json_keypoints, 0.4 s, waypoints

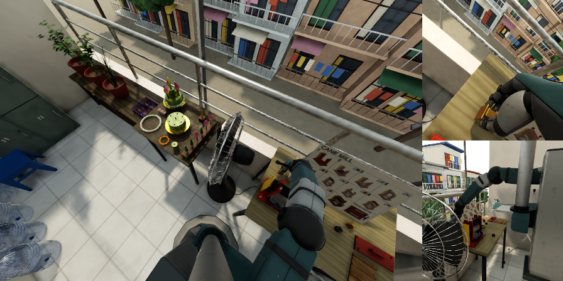R 105 685 48, -2 -26 -97, 8 96 -26, 18, tips 15 30 124, 21 62 125, 4 64 125. Base. Head 125 61. Camera -98 227 895, -28 40 -87, 82 57 0
{"arm": {"points": [107.2, 716.0, 163.9, 103.9, 666.8, 52.9, 106.8, 703.5, 43.1], "thumb": [15.3, 30.4, 124.5], "index": [21.4, 62.4, 125.0], "middle": [3.9, 64.4, 124.9]}, "base": [0.0, 0.0, 0.000], "head": [2.182, 1.064]}

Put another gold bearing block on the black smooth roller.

{"arm": {"points": [160.6, 650.0, 287.7, 154.2, 608.0, 174.9, 158.1, 629.9, 168.8], "thumb": [16.1, 41.0, 121.8], "index": [21.1, 56.0, 123.0], "middle": [3.9, 60.4, 123.3]}, "base": [-0.1, 0.0, 0.000], "head": [2.180, 1.064]}
